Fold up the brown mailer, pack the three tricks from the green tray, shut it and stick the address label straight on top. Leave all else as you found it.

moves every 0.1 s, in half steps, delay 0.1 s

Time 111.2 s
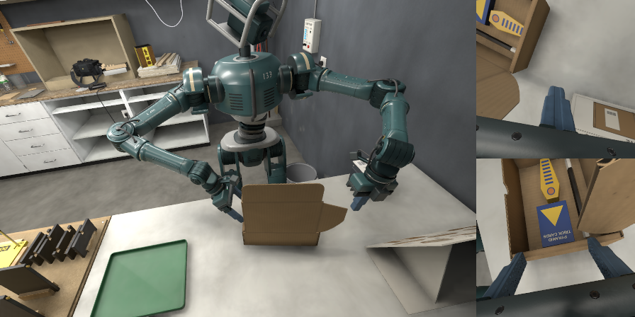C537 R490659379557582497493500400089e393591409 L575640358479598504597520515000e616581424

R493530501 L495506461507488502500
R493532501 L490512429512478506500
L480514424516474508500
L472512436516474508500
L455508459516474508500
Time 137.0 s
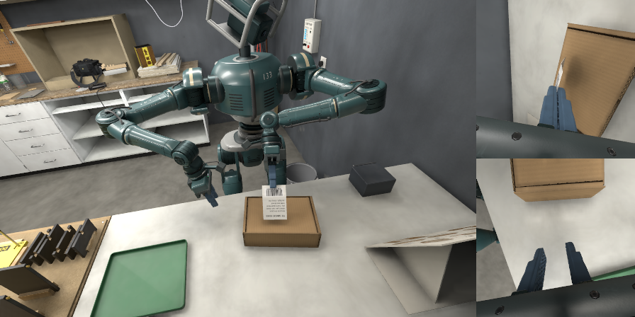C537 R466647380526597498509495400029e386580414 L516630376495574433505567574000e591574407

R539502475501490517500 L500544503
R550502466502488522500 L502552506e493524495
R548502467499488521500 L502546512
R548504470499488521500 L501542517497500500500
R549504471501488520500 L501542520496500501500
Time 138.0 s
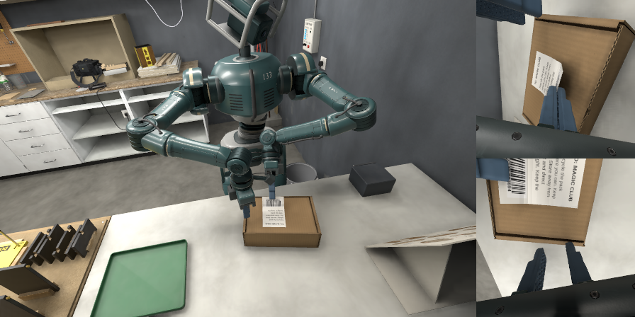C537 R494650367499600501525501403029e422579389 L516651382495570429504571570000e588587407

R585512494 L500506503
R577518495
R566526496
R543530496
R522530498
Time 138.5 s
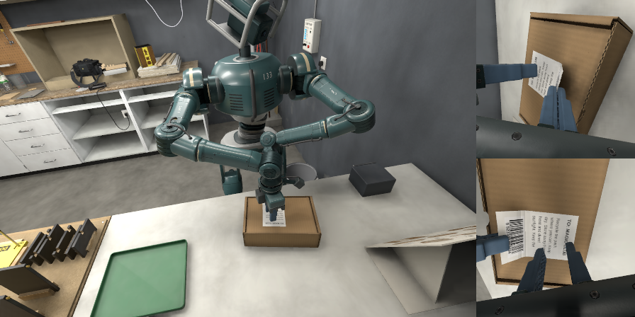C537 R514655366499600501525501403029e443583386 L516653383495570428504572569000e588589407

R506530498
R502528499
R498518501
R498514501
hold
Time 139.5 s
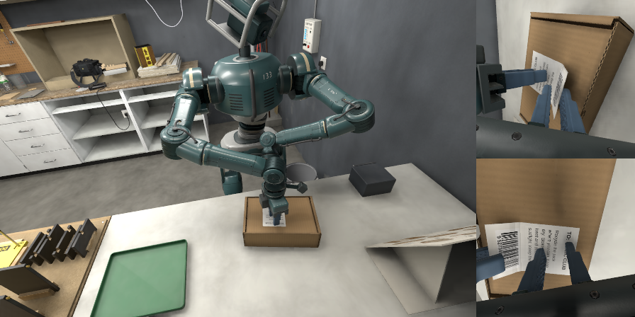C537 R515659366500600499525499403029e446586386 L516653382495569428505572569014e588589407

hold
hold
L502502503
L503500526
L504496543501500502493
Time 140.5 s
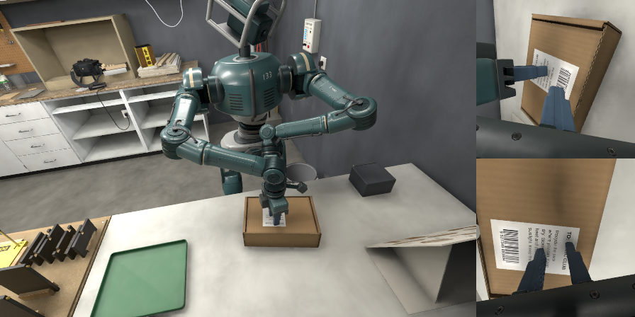C537 R515659366500600499525499403029e446586386 L516648386495573431504569572000e589587407

L498520468506500501500
L501522482e500500500
L501522494
L499522498
L500524497
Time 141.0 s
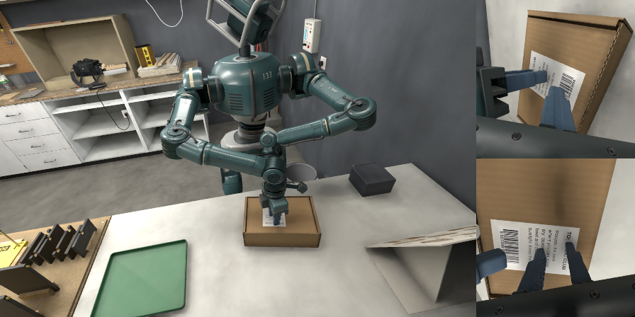C537 R515659366500600499525499403029e446586386 L516653381496574433504567574000e588588407

L502524499
L500522500
L500514500
hold
hold
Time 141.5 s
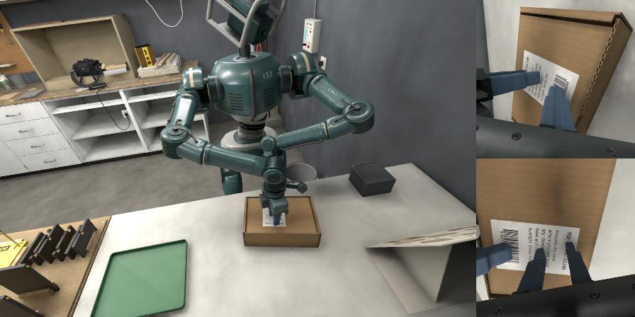C537 R515659366500600499525499403029e446586386 L516657381496574433504568574000e588590407

R498490501 L500486500
R494466502503500500505 L504464499503500500513
R469452509 L532452495500500500500
R442456520500500500507 L560456496500500500524
R426460523e422466508 L575460494
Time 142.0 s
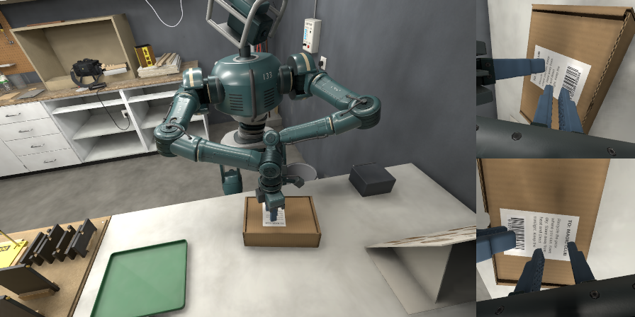C537 R511653367500600500525500403038e442583386 L521650381496574433504567574014e592586408

R425462521501500502505 L576462493500500500518
R426462523 L575464494
R426462523500500500505e460488511 L575464494502500499516e572458558
R425462521e424476527 L576464496e569458565
R428464522 L570466495
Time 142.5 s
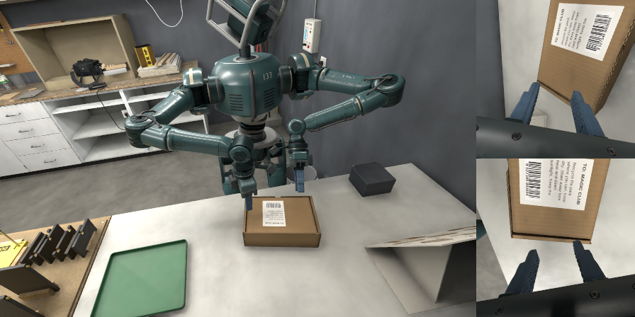C537 R492642373499600500525500403050e422576390 L541640379495574433505567574049e612576421

R456478515 L543478496
R487494506 L516492498
R499500498
hold
hold
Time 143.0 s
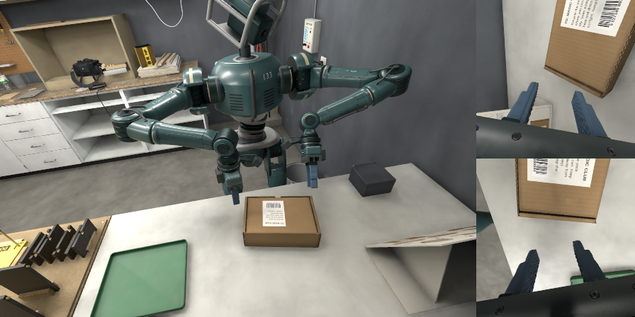C537 R484638375500600500525500403050e412573394 L549636379495575434505567574050e621572430

hold
hold
hold
hold
hold
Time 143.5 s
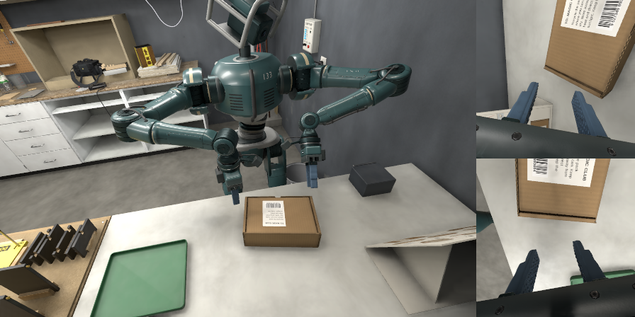C537 R484638376499600500525500403050e412573394 L549636379496574433505567574050e621572430

hold
hold
hold
hold
hold
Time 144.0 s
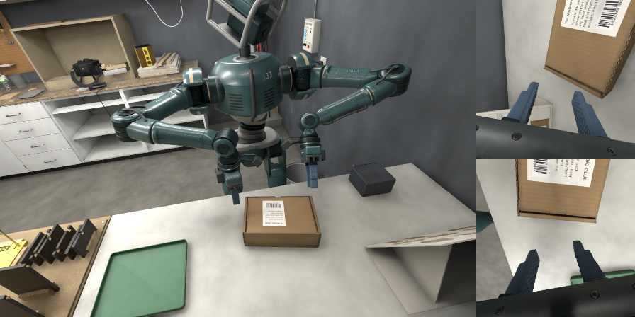C537 R484638376499600500525500403050e412573394 L549636379496574433505567574050e621572430

done
